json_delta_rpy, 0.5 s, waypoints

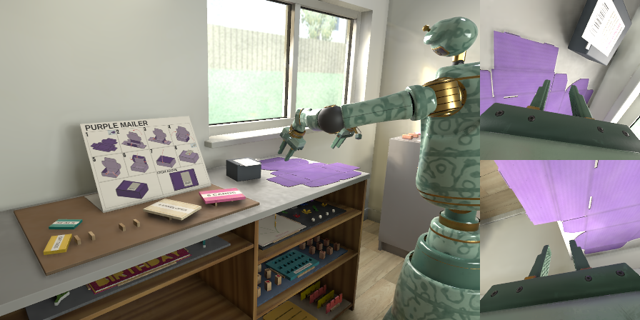R 616 -221 111, 52 -8 -85, 15 99 0, 37. L 668 183 117, 51 -8 -86, 85 -12 52, 38. Base. Camera -157 1382 440, 66 -72 -23, -74 -68 1

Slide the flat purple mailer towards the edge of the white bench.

{"right": {"position": {"x": 41.4, "y": -11.1, "z": -70.0}, "rotation": {"roll": -0.4, "pitch": -2.8, "yaw": -1.3}, "grip": 0.00}, "left": {"position": {"x": 57.6, "y": -14.1, "z": -76.9}, "rotation": {"roll": -0.1, "pitch": -3.6, "yaw": -1.8}, "grip": 0.00}, "base": {"forward": -0.6, "left": 0.2, "turn_left": 0.1}}
